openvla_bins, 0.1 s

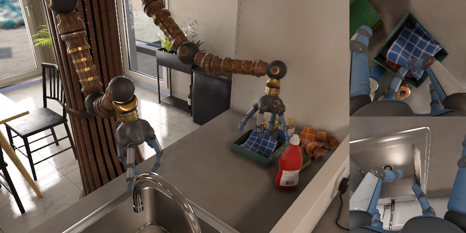R -103 176 1012, 22 93 31, 96 -16 -22, 41, tips 0 -30 179, 146 0 158, 0 30 179, -146 0 158. L 387 80 1301, -12 96 24, -71 8 -70, 0, tips 0 11 176, 116 0 177, 0 -9 174, -116 0 177. Base. Camera 1686, -3 -88 -48

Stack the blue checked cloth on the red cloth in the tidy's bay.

128 128 128 128 128 128 53 128 128 128 128 128 128 128 128 128 128 128 128 129 128 130 129 129 127 0 128 128 128 128 128 128 128 128 128 128 128 128 128 128 128
